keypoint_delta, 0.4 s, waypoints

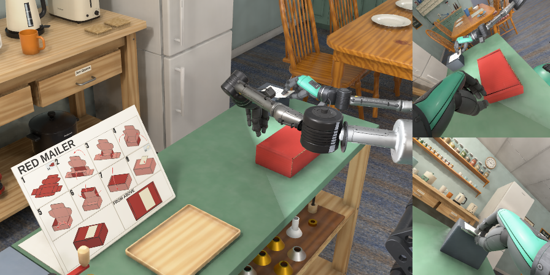R 317 899 1878, -62 62 48, -49 -79 38, 1, tips 15 38 125, 24 54 127, 6 54 126, -10 40 66, -22 39 60. L 179 842 1487, 13 99 -8, -50 0 -86, 8, tips 15 -35 125, 21 -58 125, 4 -59 125, -12 -59 122, -28 -61 109. Base. Camera 1805, 1 50 86, 100 -1 0

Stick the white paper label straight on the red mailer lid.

R502496499497497501502504498t501512496i498492497m500494497r500500497l501500497 Lt500500500i500500500m500500500r500500500l501500500 B500500500
